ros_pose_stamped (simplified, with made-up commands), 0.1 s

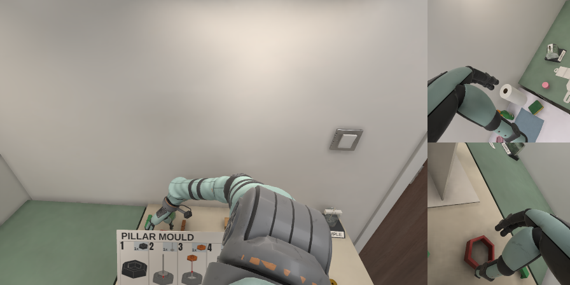R 401 -455 49, 0 0 -100, 69 72 0, 62, tips 13 2 105, 20 77 106, 5 77 105. L 308 469 597, 0 0 -100, -100 0 0, 81, tips 13 10 103, 18 -89 104, 3 -90 105. Base. Head -67 33. Camera 26 -82 787, 32 -77 -55, -92 -39 0
right_pose: {position: {x: 0.4011, y: -0.4547, z: 0.0491}, orientation: {x: 0.374, y: 0.928, z: 0.000, w: 0.000}}
right_gripper: {position: 0.0624}
right_thumb: {thumb_x: 0.0130, thumb_y: 0.0020, thumb_z: 0.1047}
right_index: {index_x: 0.0200, index_y: 0.0771, index_z: 0.1056}
right_middle: {middle_x: 0.0055, middle_y: 0.0769, middle_z: 0.1054}
left_pose: {position: {x: 0.3076, y: 0.4687, z: 0.5971}, orientation: {x: -0.707, y: 0.708, z: 0.000, w: 0.000}}
left_gripper: {position: 0.0806}
left_thumb: {thumb_x: 0.0127, thumb_y: 0.0103, thumb_z: 0.1033}
left_index: {index_x: 0.0178, index_y: -0.0890, index_z: 0.1043}
left_middle: {middle_x: 0.0034, middle_y: -0.0895, middle_z: 0.1053}
base: {forward: 0.0000, left: 0.0000, turn_left: 0.000}
head: {pan: -1.174, tilt: 0.585}

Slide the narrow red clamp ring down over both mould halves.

right_pose: {position: {x: 0.4025, y: -0.4546, z: 0.0356}, orientation: {x: 0.373, y: 0.928, z: 0.001, w: -0.001}}
right_gripper: {position: 0.0622}
right_thumb: {thumb_x: 0.0131, thumb_y: 0.0016, thumb_z: 0.1047}
right_index: {index_x: 0.0200, index_y: 0.0773, index_z: 0.1056}
right_middle: {middle_x: 0.0047, middle_y: 0.0771, middle_z: 0.1054}
left_pose: {position: {x: 0.3077, y: 0.4686, z: 0.5971}, orientation: {x: -0.707, y: 0.708, z: 0.000, w: 0.000}}
head: {pan: -1.172, tilt: 0.584}
